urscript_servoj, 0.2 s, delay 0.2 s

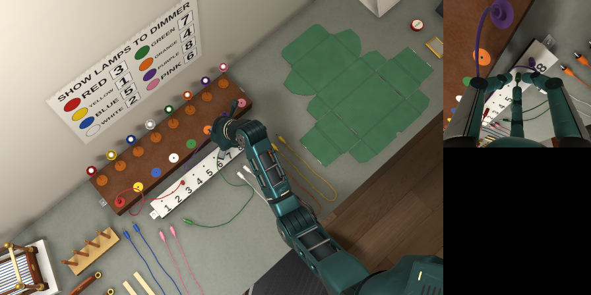R joints 39 32 78 18 -72 162, 527 -304 844, 7 6 -100, -94 32 -4, 21, tips 0 -19 153, 16 9 152, -16 9 152. Torso joints 647. Base. Camera 352 89 2211, 13 -27 -96, -91 -41 0
servoj([0.6785, 0.5627, 1.3687, 0.3056, -1.2490, 2.8268])
rq_move(219)
set_thumb([0.000, -0.019, 0.153])
set_index([0.016, 0.009, 0.152])
set_middle([-0.016, 0.009, 0.152])
set_torso([0.647])
set_base([0.000, 0.000, 0.0000])

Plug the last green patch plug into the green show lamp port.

servoj([0.6798, 0.5778, 1.4196, 0.3002, -1.3128, 2.8463])
rq_move(218)
set_thumb([0.000, -0.018, 0.152])
set_middle([-0.017, 0.009, 0.153])
set_base([0.000, 0.000, -0.0002])
